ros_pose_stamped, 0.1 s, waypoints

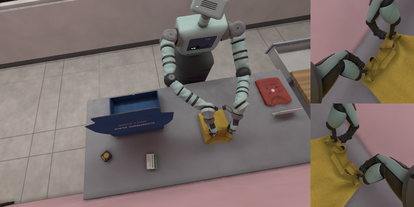R 704 -36 877, 7 2 -100, 96 26 7, 3, tips 13 34 103, 18 49 105, 3 49 104. L 704 85 877, 7 -1 -100, -97 23 -7, 1, tips 14 -36 103, 17 -49 104, 3 -49 105. Base. Camera 886 -379 1889, -40 0 -92, 12 99 -6
right_pose: {position: {x: 0.7037, y: -0.0358, z: 0.8767}, orientation: {x: 0.607, y: 0.794, z: 0.029, w: 0.020}}
right_gripper: {position: 0.0027}
right_thumb: {thumb_x: 0.0131, thumb_y: 0.0337, thumb_z: 0.1032}
right_index: {index_x: 0.0175, index_y: 0.0486, index_z: 0.1048}
right_middle: {middle_x: 0.0030, middle_y: 0.0493, middle_z: 0.1045}
left_pose: {position: {x: 0.7036, y: 0.0848, z: 0.8765}, orientation: {x: -0.618, y: 0.785, z: -0.026, w: 0.022}}
left_gripper: {position: 0.0008}
left_thumb: {thumb_x: 0.0136, thumb_y: -0.0358, thumb_z: 0.1025}
left_index: {index_x: 0.0172, index_y: -0.0492, index_z: 0.1042}
left_middle: {middle_x: 0.0033, middle_y: -0.0492, middle_z: 0.1045}
base: {forward: 0.0000, left: 0.0000, turn_left: 0.000}

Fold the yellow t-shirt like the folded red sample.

right_pose: {position: {x: 0.7166, y: -0.0339, z: 0.8579}, orientation: {x: 0.606, y: 0.794, z: 0.034, w: 0.027}}
right_gripper: {position: 0.0000}
right_thumb: {thumb_x: 0.0142, thumb_y: 0.0452, thumb_z: 0.0989}
right_index: {index_x: 0.0170, index_y: 0.0394, index_z: 0.1013}
right_middle: {middle_x: 0.0036, middle_y: 0.0471, middle_z: 0.1033}
left_pose: {position: {x: 0.7156, y: 0.0848, z: 0.8578}, orientation: {x: -0.618, y: 0.785, z: -0.030, w: 0.026}}
left_gripper: {position: 0.0000}
left_thumb: {thumb_x: 0.0144, thumb_y: -0.0451, thumb_z: 0.0988}
left_index: {index_x: 0.0168, index_y: -0.0412, index_z: 0.1012}
left_middle: {middle_x: 0.0036, middle_y: -0.0468, middle_z: 0.1033}
base: {forward: -0.0002, left: 0.0001, turn_left: 0.001}
